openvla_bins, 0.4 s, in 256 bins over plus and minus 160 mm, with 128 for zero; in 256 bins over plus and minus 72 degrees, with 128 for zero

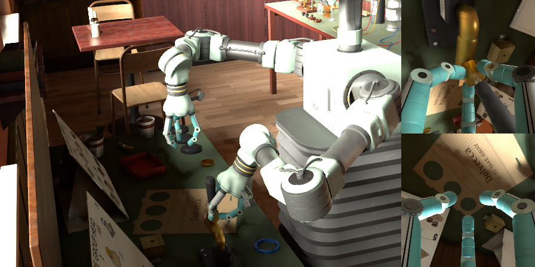R -56 21 1896, 6 92 38, 25 35 -90, 36, tips 0 -26 146, 23 13 147, -23 13 147. L 44 213 1684, -42 80 42, -59 11 -80, 22, tips 0 22 144, 8 -7 141, -20 -11 146. Base. Camera 952, -7 -92 -37

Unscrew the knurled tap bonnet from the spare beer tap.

128 128 129 128 128 128 65 128 128 128 128 128 128 128 128 128 127 127 130 124 83 109 12 128 128 128 130 127 130 128 128 128 128 128 128
